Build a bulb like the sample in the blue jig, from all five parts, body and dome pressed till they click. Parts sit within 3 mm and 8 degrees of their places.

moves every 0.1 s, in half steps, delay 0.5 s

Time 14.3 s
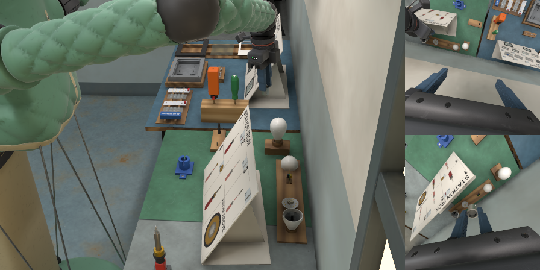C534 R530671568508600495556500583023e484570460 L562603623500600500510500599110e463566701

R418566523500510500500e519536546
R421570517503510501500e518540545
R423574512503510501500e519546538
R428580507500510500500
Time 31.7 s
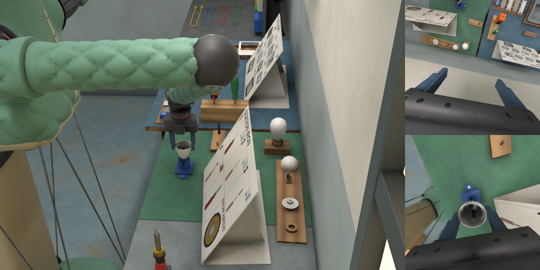C534 R471737583500600501599500488057e495609482 L563603623500600500510500599110e463566701

hold
hold
hold
hold
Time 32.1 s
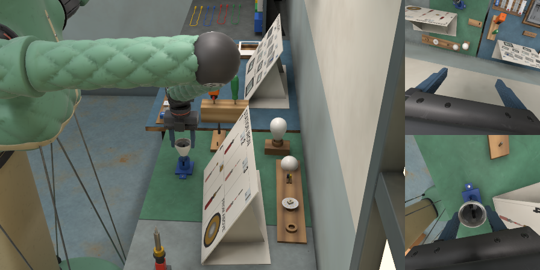C534 R471734583500600501599500488057e495607482 L562603623500600500510500599110e463566701

R497500499e501502506
hold
hold
hold
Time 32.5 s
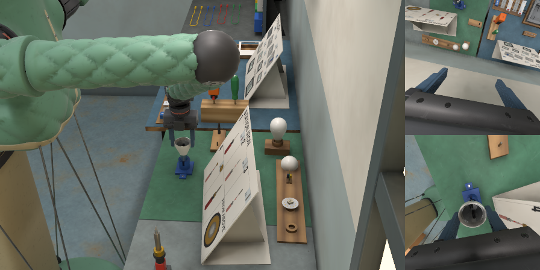C534 R471734582500600500599500488057e495607482 L563603623500600500510500599110e463566701

R499500498
R499502498
R496506497
R496508497
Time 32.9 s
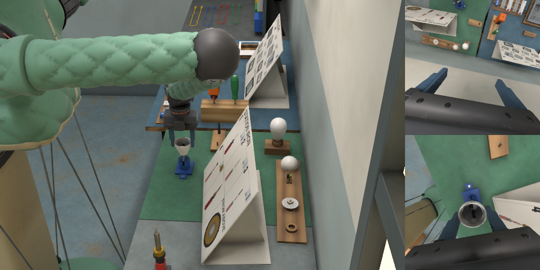C534 R471734583500600500599500488057e495606483 L562603623500600500510500599110e463566701

R496510497
R496508497
R499506498
R499504498500500500517
hold
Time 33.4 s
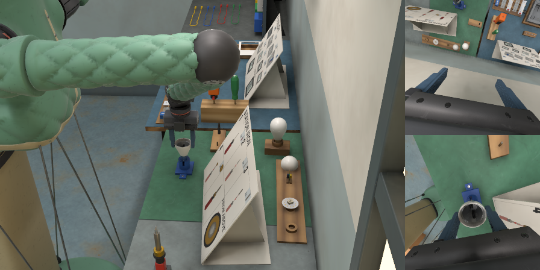C534 R471736583500600500599500488057e495607483 L562603623500600500510500599110e463566701

hold
hold
hold
hold
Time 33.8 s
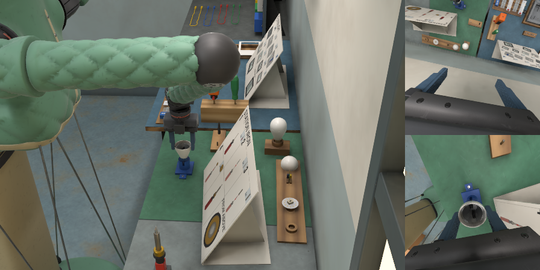C534 R471737583500600500599500488057e495609483 L562603623500600500510500599110e463566701

R496496497
hold
hold
R497490499
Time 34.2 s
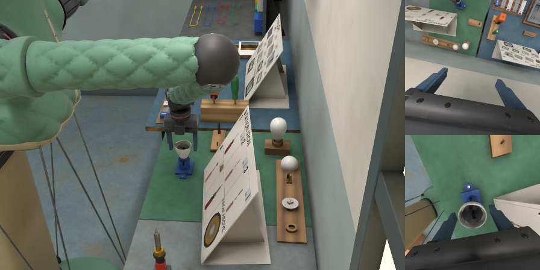C534 R471738583500600500599500488074e495609483 L563603623500600500510500599110e463566701

R498478501
R502466508
R507458519500500500460
R520458535500500500460
R532460546500500500460e500488531
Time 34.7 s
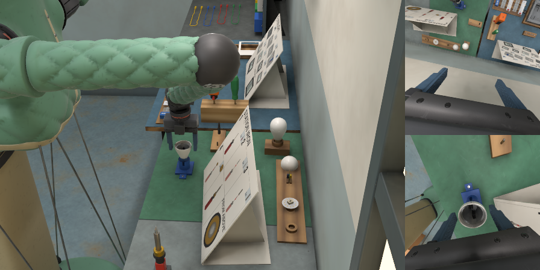C534 R471737583500600500599500488074e495608483 L562603623500600500510500599110e463566701

R550466555500500500460e500496540
R564476555
R577480546
R588482532
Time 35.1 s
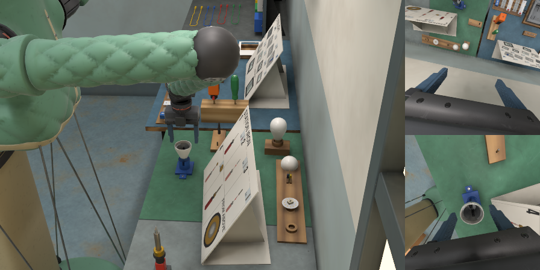C534 R473730587500600500599500488063e495604485 L562603623500600500510500599110e463566701

R594480518
R600478508
R601478501e501514502
R601478496
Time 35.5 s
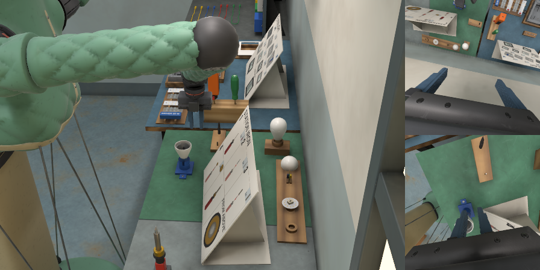C534 R488724599500600500599500488023e495602491 L563603624500600500510500599110e463566701

R601478492499502498500
R602482485
R599486475
R596492468
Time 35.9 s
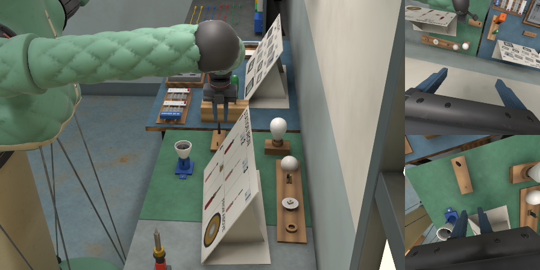C534 R512720601500600500599500488023e495604491 L562603623500600500510500599110e463566701

R590498457
R582504445e501532493
R566514435e500536482
R553526427e498538474
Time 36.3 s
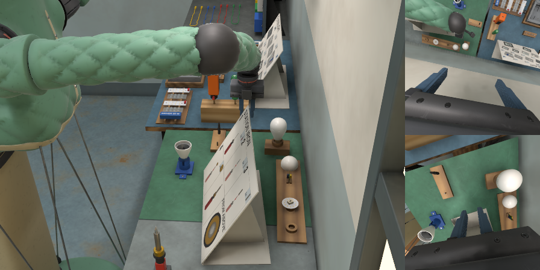C534 R532717599500600499599500487023e495606490 L562603623500600500510500599110e463566701

R536536417502502499500e498542465
R526542413e498540465
R516550416e497544468
R509554428
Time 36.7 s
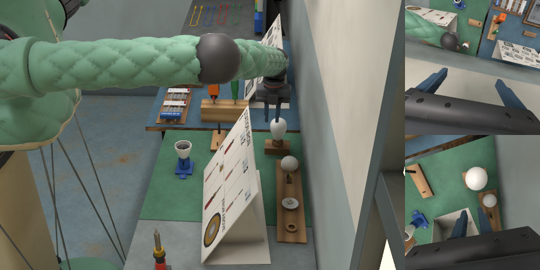C534 R552720585500600500599500487023e495610485 L562603623500600500510500599110e463566701

R503556443
R502550459
R499538476
R498524487
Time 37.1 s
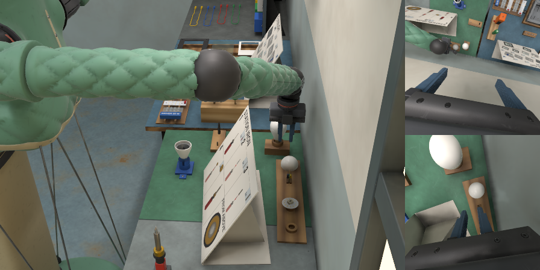C534 R557728570500600500599500486023e494615474 L562603623500600500510500599110e463566701

hold
hold
R499496498
hold
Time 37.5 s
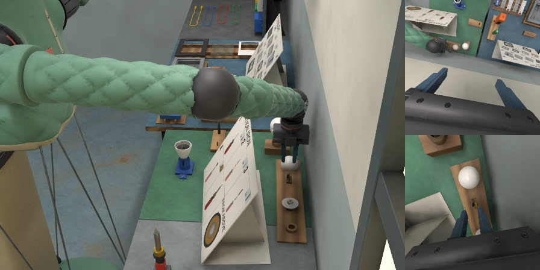C534 R558740560500600500599500486023e493622469 L562603623500600500510500599110e463566701

R497498499
R497500499
R499506498
R502512499500498500500
R502518499
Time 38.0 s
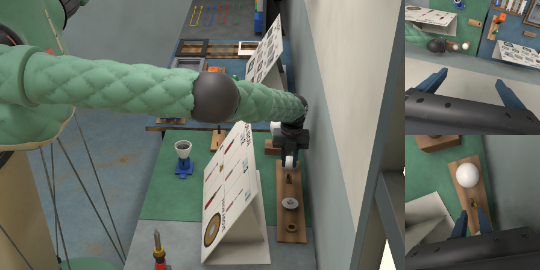C534 R558741560500600500599500486023e493623469 L562603623500600500510500599110e463566701

R502520499500498500500
R501520497
R499514498
R499506498
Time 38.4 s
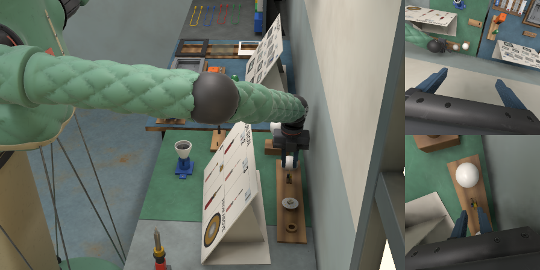C534 R559743560500600500599500486023e493625469 L562603623500600500510500599110e463566701

R498502496
R496498497
R497496499499500498476
hold
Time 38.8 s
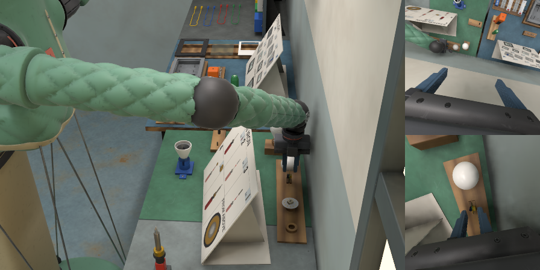C534 R559748560500600500599500488023e493628471 L562603623500600500510500599110e463566701

hold
hold
hold
hold
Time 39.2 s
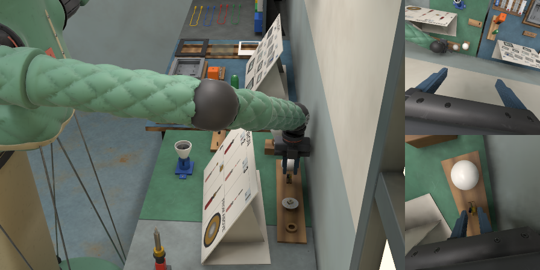C534 R559749560500600500599500488023e493628471 L562603623500600500510500599110e463566701

hold
hold
R498496496
hold
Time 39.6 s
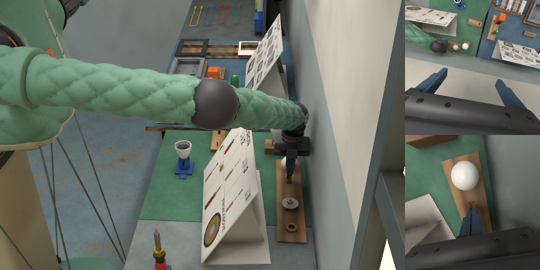C534 R559749560500600500599500488000e493628471 L562603623500600500510500599110e463566701

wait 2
R497486499
R495472498
R491450500
R489432501
R486412503500498500500
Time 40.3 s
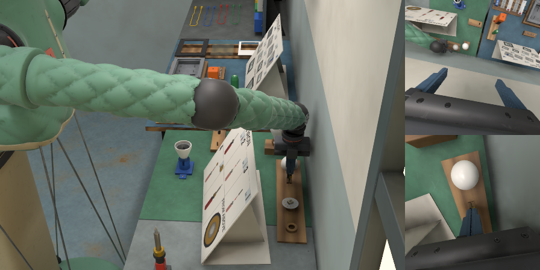C534 R559749560500600500599500488000e493628471 L562603623500600500510500599110e463566701

R483400502e500450496 Le516508487
R481392503e499444494 Le518510487
R479390504e497446495
R478392505
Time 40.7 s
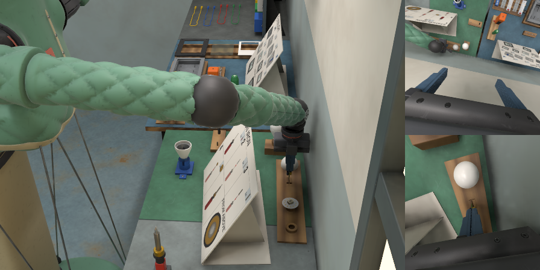C534 R559741560500600500599500488000e493622468 L563603623500600500510500599110e463566701

R478390505
R473390505
R469394505
R461396506e491450496
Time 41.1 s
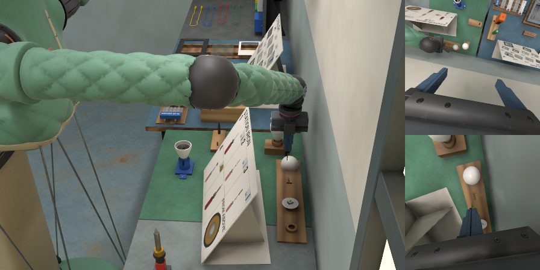C534 R555720561501600500599499489000e492606463 L562603623500600500510500599110e463567701

R454402510e490450498
R442414514501498502500e491460500
R429426515
R420450518
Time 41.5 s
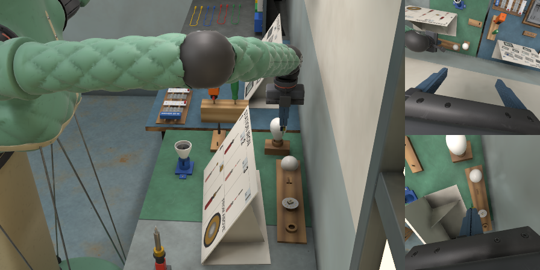C534 R550697562501600500599499489000e489592459 L562603623500600500510500599110e463567701

R410472521
R405500521
R402520523e506502517
R404536524e511508526
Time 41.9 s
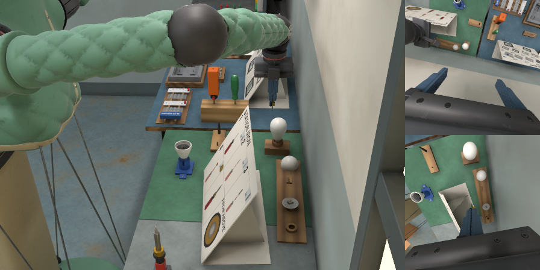C534 R539677565500600500599500489000e486579456 L562603623500600500510500599110e463567701

R408548522
R413558519
R418564519
R421568517500498500500
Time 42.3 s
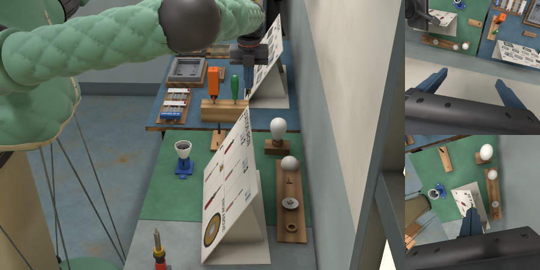C534 R520674570500600500599500489000e484575456 L562603623500600500510500599110e463567701

R423570516e519540542
R423572516e519544546
R426574517e520552548
R434576515e520556544
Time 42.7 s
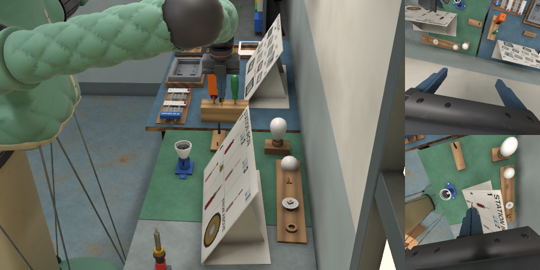C534 R500686575500600500599500489000e487578461 L562603623500600500510500599110e463566701

R441576512e518562540
R454570507e514560533
R467562505e511554530
R481542503
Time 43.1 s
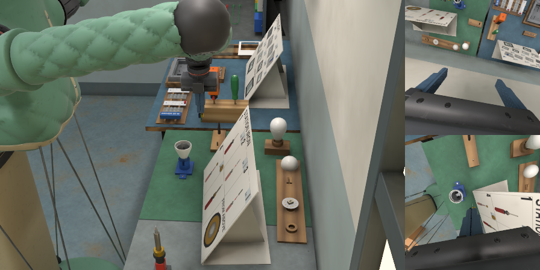C534 R484702579500600500600500490000e491586471 L562603623500600500510500599110e463567701

R489524501
R495512498
hold
hold
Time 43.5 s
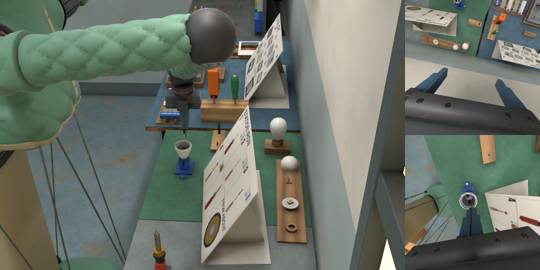C534 R473719582500600500600500490000e494596479 L562603623500600500510500599110e463567701

hold
R499500498
R499506498500498500500
R496514497
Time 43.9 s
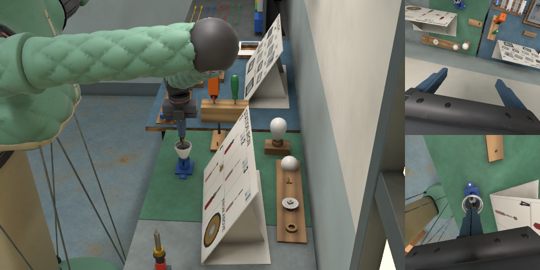C534 R471724582500600500600500490000e494599480 L562603623500600500510500599110e463566701

R496518497
R497522499500498500500
R497524499
R496524497
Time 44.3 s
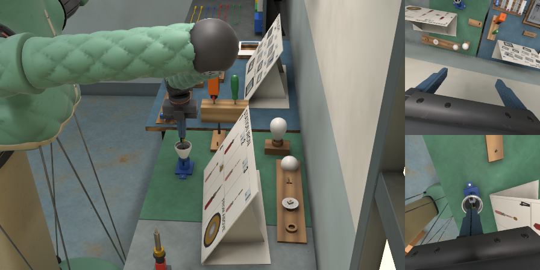C534 R471725582500600500600500491000e494600480 L562603623500600500510500599110e463567701

R497522499
R497518499
R497516499
R497510499e501514506
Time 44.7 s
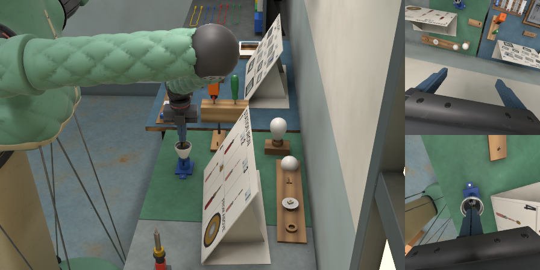C534 R471730582500600500600500492000e495604481 L562603623500600500510500599110e463567701

R497506499e501508506
hold
hold
hold
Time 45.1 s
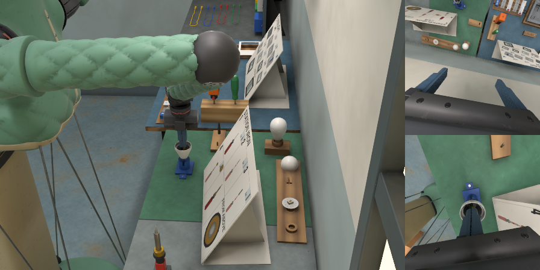C534 R471735582500600500600500492000e495608482 L562603623500600500510500599110e463567701

R498498496500500500514
hold
hold
hold
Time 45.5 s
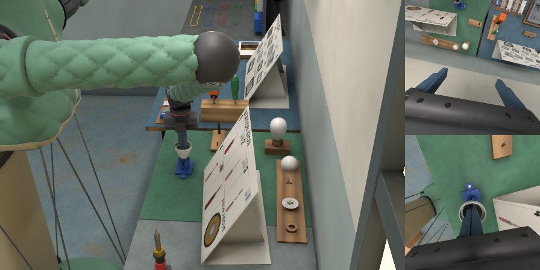C534 R471736583500600500600500492000e495608483 L562603623500600500510500599110e463567701

hold
hold
R497488499
R497476499
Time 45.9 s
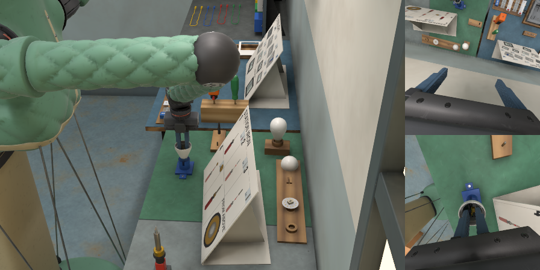C534 R471736582500600500600500492014e495608482 L563603623500600500510500599110e463567701

R497460499
R501444497500498500500
R508428498500496500500e495454485
R515418499500492500514e493448481
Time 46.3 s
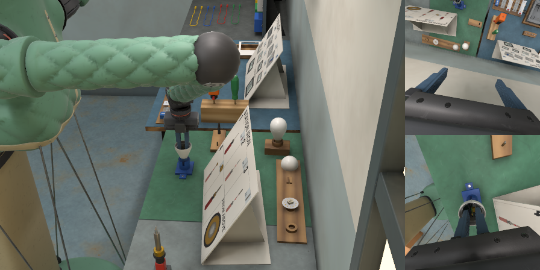C534 R471735582500600500600500492014e495607482 L562603623500600500510500599110e463567701

R531418500500486500500e491452482
R547418501500478500500
R562422503500472500500
R572426500500468500500
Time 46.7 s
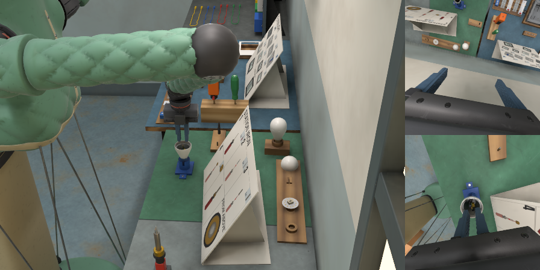C534 R472724582500600500600500494014e494599480 L562603623500600500510500599110e463567701

R583426501500464500500
R584428502500462500500
R583434501500462500500e496494488
R584436498499460498500e498496492
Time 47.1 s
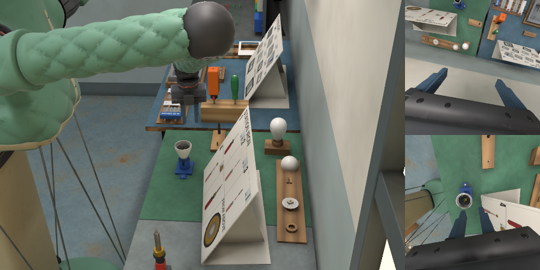C534 R484705583500600500599500512028e492587475 L562603623500600500510500599110e463567701

R581444497501460497500e501506493
R579454492502462499500e503514496
R580466486500462500500
R576476482500462500500
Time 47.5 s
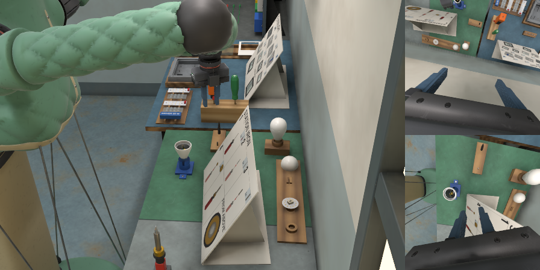C534 R503690583500600500592501540028e490582469 L563603623500600500510500599110e463567701

R572490479500462500500
R568502475499462498500
R564520468501460497500
R563532460502460499500e510550497
